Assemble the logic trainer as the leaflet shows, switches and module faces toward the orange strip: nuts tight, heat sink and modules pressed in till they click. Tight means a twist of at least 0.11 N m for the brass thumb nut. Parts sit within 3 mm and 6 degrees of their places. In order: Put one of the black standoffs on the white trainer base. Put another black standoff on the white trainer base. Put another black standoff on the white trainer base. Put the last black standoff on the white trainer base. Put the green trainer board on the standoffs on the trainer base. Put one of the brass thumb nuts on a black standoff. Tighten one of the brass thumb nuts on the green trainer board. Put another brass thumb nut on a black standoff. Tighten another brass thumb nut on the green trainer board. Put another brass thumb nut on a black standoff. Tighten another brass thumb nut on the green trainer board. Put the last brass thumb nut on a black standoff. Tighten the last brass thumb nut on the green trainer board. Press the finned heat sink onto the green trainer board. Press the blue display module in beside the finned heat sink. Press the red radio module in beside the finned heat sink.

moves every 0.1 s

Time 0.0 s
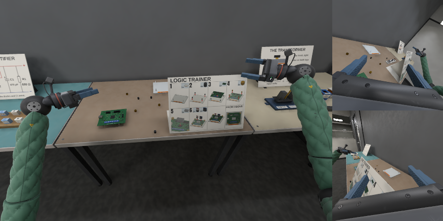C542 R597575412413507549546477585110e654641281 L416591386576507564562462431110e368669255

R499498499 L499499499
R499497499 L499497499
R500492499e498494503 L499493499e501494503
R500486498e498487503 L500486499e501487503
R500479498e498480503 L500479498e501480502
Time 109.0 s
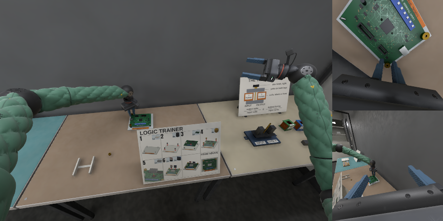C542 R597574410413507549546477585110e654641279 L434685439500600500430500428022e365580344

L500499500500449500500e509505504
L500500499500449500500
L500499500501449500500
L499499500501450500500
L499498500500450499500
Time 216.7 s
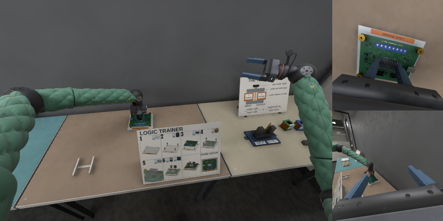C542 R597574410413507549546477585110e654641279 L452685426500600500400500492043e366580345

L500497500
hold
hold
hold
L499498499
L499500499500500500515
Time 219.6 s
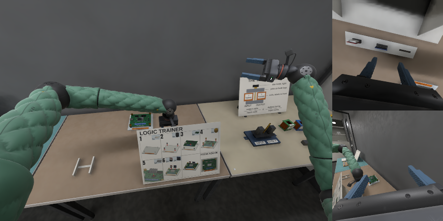C542 R596574411413507549546477585110e654641279 L505675387500600500401500487058e387581356

L526504479
L513504489500499500500
L505503494
L500502498
hold
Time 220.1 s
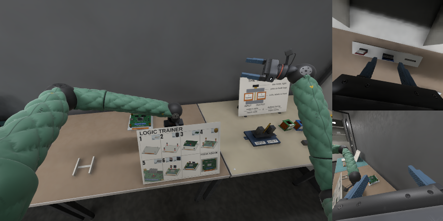C542 R596574411413507549546477585110e654641279 L511678383500600500401500486058e393584358

hold
hold
L499505499
L499512499
L498517498
L499515499
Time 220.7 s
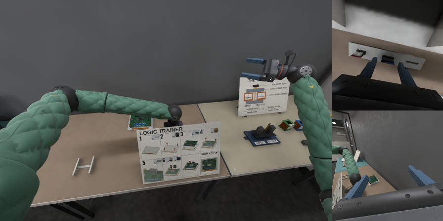C542 R596574411413507549546477585110e654641279 L510683383500600500401500486058e393586358

L499511499
L499505499
L499502499
hold
hold
L499499499500500500460
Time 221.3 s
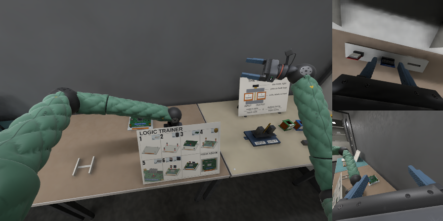C542 R596574411413507549546477585110e654641279 L511686383500600500401500486058e394588357

L499499499500500500460
L499498499500500500460
L499498499500500499460
L499498499500500499490
L499499498500500500490
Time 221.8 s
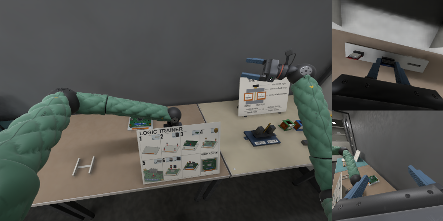C542 R596574411413507549546477585110e654641279 L510686383501600500401500486037e393588357

L499499499501500500490
hold
L499498499500500500500
hold
hold
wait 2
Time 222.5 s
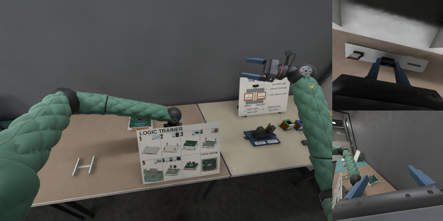C542 R596574411413507549546477585110e654641279 L510686383500600500401500486037e393588357

L499491499
L498483501
L489476510500501500500e495485502
L479474521
L468479532500501500500
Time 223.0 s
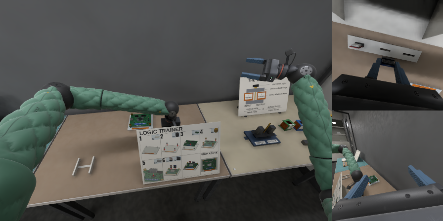C542 R596574411413507549546477585110e654641279 L505676388500600500401500487037e390582357

L462486539500501500500
L458492542500501500500
L459493542
L459493542500501500500
L459492543
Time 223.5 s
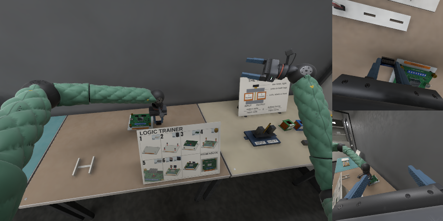C542 R596574411413507549546477585110e654641279 L485673410500600499401500489037e379577353

L459492542501501500500
L460492541501502500500
L459492541
L459493542
L462499539501501500500e506501503
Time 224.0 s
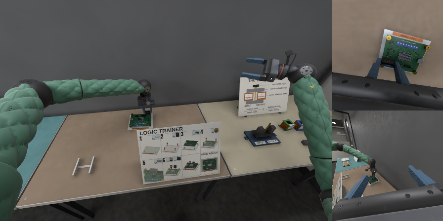C542 R597574411413507549546477585110e654641279 L465670432501600499400501491037e374575351

L465505535
L475511524
L488514511
L497511503
L499504500500501500500
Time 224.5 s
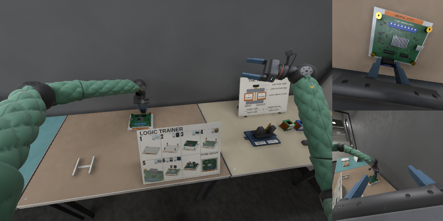C542 R597574410413507549546477585110e654641278 L456676441500600500400500492037e375577351

hold
L499499498500500500500
hold
hold
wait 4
L500500494
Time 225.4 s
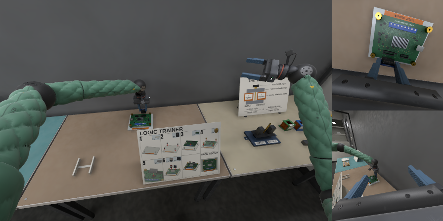C542 R597574410413507549546477585110e654641279 L456676441500600500400500492037e376578351

L500501490
L500501490
L500501493
L499501496
L499502497
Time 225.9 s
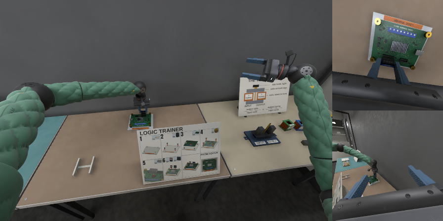C542 R597574410413507549546477585110e654641279 L457677438500600500400500492037e374578350

L499502499
L499502499
L499503499
L499504499
L499505499
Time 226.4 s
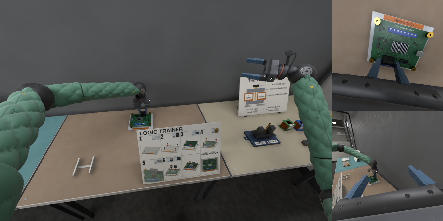C542 R597574410413507549546477585110e654641279 L457679438500600500400500492037e374579350

L499507499
L499509499
L499511499
L499512499
L499511499
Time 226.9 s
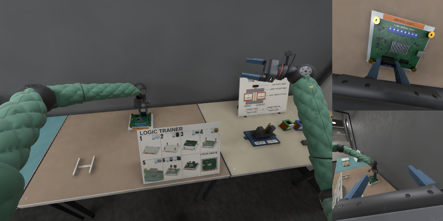C542 R597575411413507549546477585110e654641280 L457680438500600500400500492037e375580351

L499507498
hold
hold
hold
L499504498
L499502498
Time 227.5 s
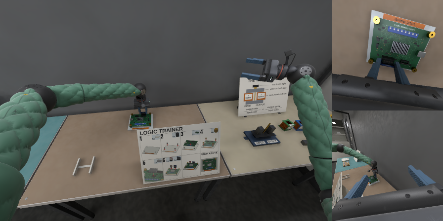C542 R597575411413507549546477585110e654641280 L456680438500600500400500492037e375580351

L499500498
L500498498
L500497498
L500496498
hold
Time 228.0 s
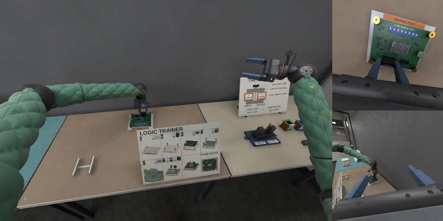C542 R597574410413507549546477585110e654641278 L457680437500600500400500492037e375580350

L499496499
hold
hold
hold
L499499499
L499500499500500500510
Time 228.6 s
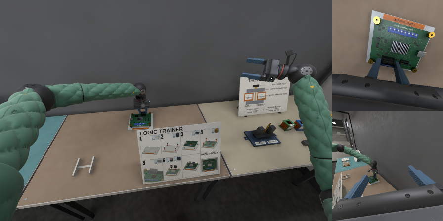C542 R597574410413507549546477585110e654641278 L457680437500600500400500492037e375580350

L499500499500500500509
hold
hold
hold
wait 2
L499492499
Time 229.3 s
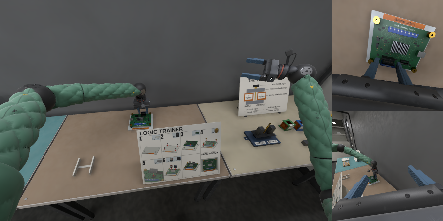C542 R597574410413507549546477585110e654641279 L457680437500600500400500492046e375580350

L499484499
L499472499
L499465498
L499468499
L499477499500497500500
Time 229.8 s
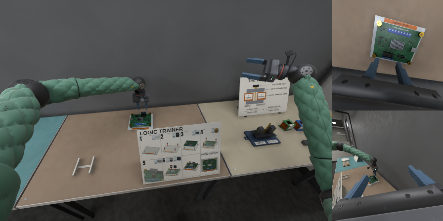C542 R597574410413507549546477585110e654641279 L456668438500600500400500492046e372574350

L500489498500485500500
L499496499500471500500e507500504
L499499499500458500500
L499498500500450500500
L499498499500447499500
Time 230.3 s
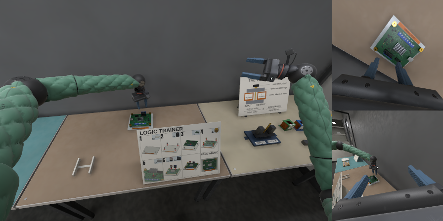C542 R597574411413507549546477585110e654641279 L457665437500600500419500441046e371572350

L499499499500447499500
L499499498500446500500
L499499499500447500500
L499499499500455500500e508503504
L500499498500465500500
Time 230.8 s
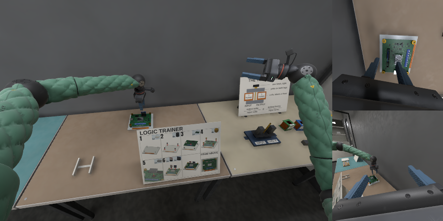C542 R597574410413507549546477585110e654641279 L457665438500600500496500400046e371574349

L505499495500477500500
L510500491500486500500
L519501485500487500500
L527502479500484499500
L532503476500481499500
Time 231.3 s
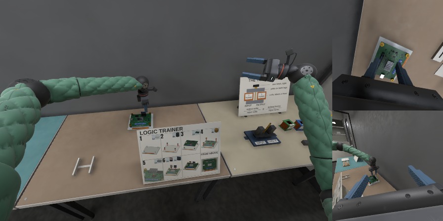C542 R597574410413507549546477585110e654641279 L464666432500600500529500404046e373574350

L533503475500480500500
L533503476500480500500
L534503475500480500500
L534503475500480500500
L533503475500480500500
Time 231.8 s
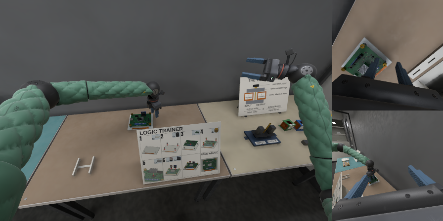C542 R597574411413507549546477585110e654641279 L482668420500600500561500421046e379578353

L534504475500480500500
L533504475500480500500e524509509
L534503475500480499500
L533502475500479499500
L534503475500479500500
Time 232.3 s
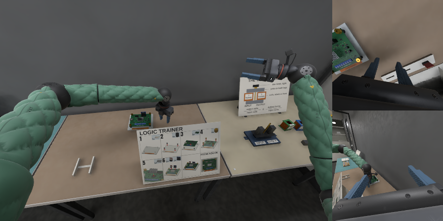C542 R596574411413507549546477585110e654641279 L499671408500600500585500448046e387582356

L534503475500480500500
L533504476500480500500
L533504475500480500500
L534503474500480500500
L533503475500480500500e530512506
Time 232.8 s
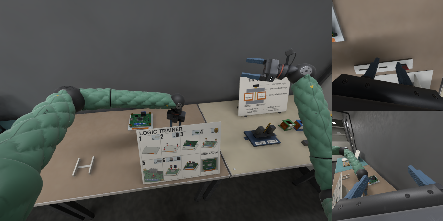C542 R596574411413507549546477585110e654641279 L517673396500600500598500481046e399588359

L533504475500480499500
L530504478500481499500
L524506482500485500500
L516506488500489500500
L507505493500494500500
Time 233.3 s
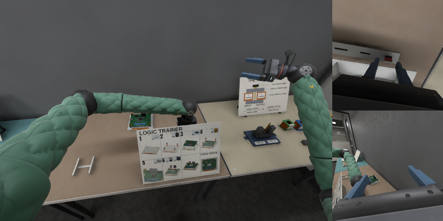C542 R596574411413507549546477585110e653641279 L531677386500600500599500511046e409593361

L502503496500497500500
hold
hold
hold
L499505499
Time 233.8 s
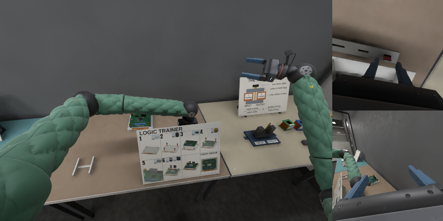C542 R596574411413507549546477585110e653641279 L532678385500600500599500513046e410594361

L499512499500499499500
L499516499
L499515499
L499511498
L499506498
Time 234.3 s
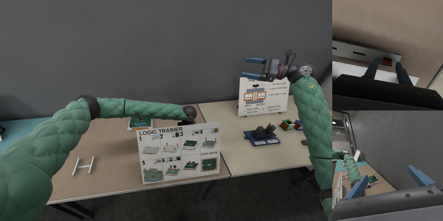C542 R596574411413507549546477585110e653641279 L532685385501600500599499514046e411599359

hold
hold
L499498499500500500460
L498499499500500500460
L499499500500500500460
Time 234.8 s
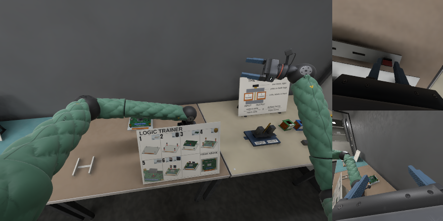C542 R596574411413507549546477585110e653641279 L531686385500600500599500514025e411599359

L499499499500500500466
hold
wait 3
L499491499
L497483501
L486474507
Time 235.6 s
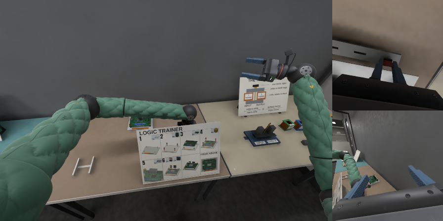C542 R596574411413507549546477585110e653641279 L531683385500600500599500514025e410597360

L473473513500501500500
L459476520e472482498
L451484525500501500500
L447488527500501500500
L447490527
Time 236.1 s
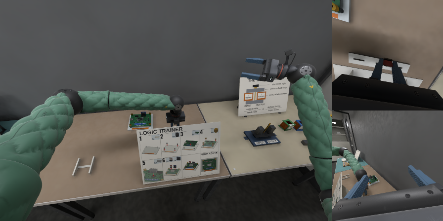C542 R596574411413507549546477585110e654641279 L511673396500600500599500513025e394589357

L449490526500501500500
L449490527
L449489527500501500500
L448489526e477490491
L447490526500501501500e477490490
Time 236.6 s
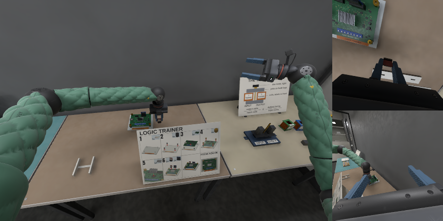C542 R596574411413507549546477585110e654641279 L486669410501600500599499511025e377584351

L447490527e480491491
L449490527500501500500e482493491
L448489528
L447490527500501500500
L450494525
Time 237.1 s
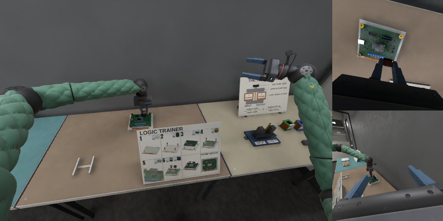C542 R597574411413507549546477585110e654641279 L460664424500600499600500509025e365578344

L453508524501501500500
L463523519501501500500
L476529511
L489525504
L498515500
